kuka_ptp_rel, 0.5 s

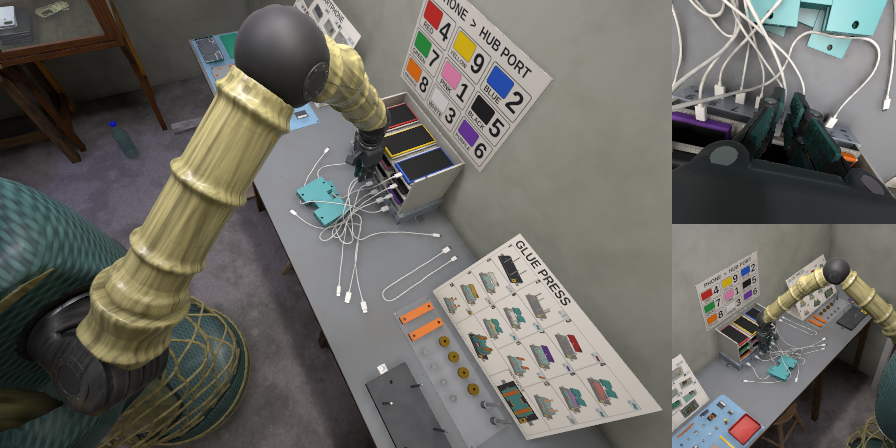R joints 133 3 0 94 -7 -37 30, 819 -254 96, 5 -4 -100, 45 89 -1, 11. Torso joints 653. Base. Camera 191 -501 943, 44 21 -87, 59 -80 10

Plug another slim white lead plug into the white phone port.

PTP_REL {A1 -0.22, A2 0.08, A3 -0.03, A4 -0.66, A5 0.00, A6 -0.41, A7 -0.12}
GRIP(5.8)
